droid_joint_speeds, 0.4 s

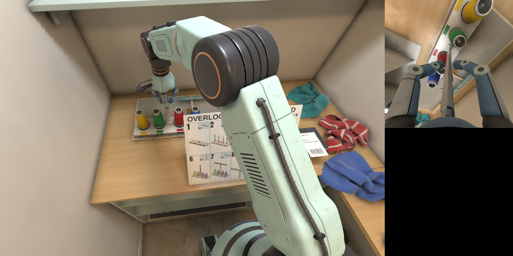R joints -24 42 69 -2 66 26, 562 245 183, -1 0 -100, 100 -3 -1, 22, tips 0 -19 147, 16 9 146, -17 9 146. Torso joints 315. Base. Camera 41 201 707, 58 -7 -81, -12 -99 0

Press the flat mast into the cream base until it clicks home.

[0.00, 0.03, -0.01, 0.00, -0.02, 0.00, 0.84, 0.000, 0.000, 0.000, 0.000, 0.000, 0.000, 0.000, 0.000, 0.000, -0.001, 0.000, 0.000, 0.000]
